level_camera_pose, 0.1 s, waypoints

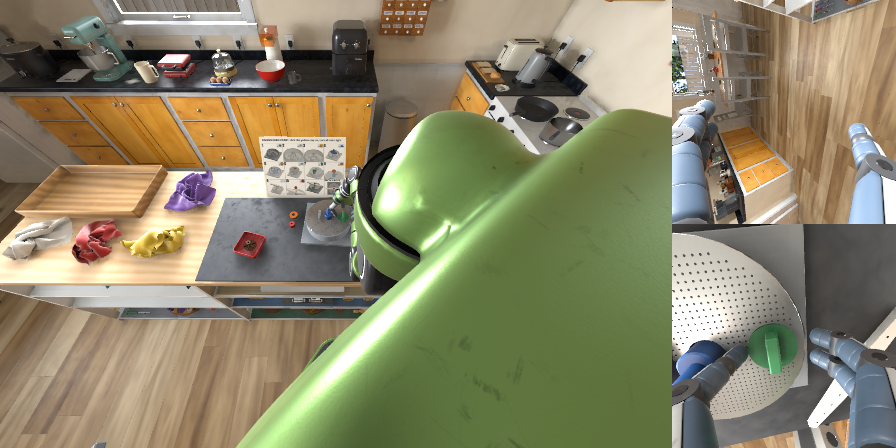R 43 828 614, 11 99 -2, 99 -11 -7, 61, tips 0 -45 145, 12 33 147, -12 33 147. L -546 655 -179, -82 57 9, 57 82 -6, 126, tips 0 75 145, 12 -74 147, -12 -74 147. Base. Head -54 56. Camera 922, 0 83 56, 100 0 0
R511707403511599498599489493061t500500500i500500500m500500500 L364664205418557509557582494126t500500500i500500500m500500500 B500500500 E500500

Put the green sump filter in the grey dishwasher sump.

R510707403511599498599489493057t500505500 L363664205 E505500
